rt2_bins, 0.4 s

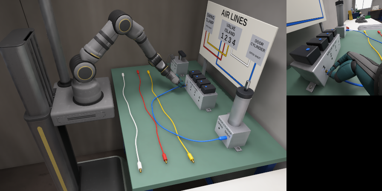R 585 52 48, 76 12 -64, 0 -98 -18, 0, tips 15 32 102, 14 45 104, 5 37 54. Base. Camera 154 -848 655, 17 80 -58, 98 -21 0

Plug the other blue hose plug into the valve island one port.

0 129 128 128 128 128 128 255 128 128 128 128 129 128 128 128 129 128 128 128
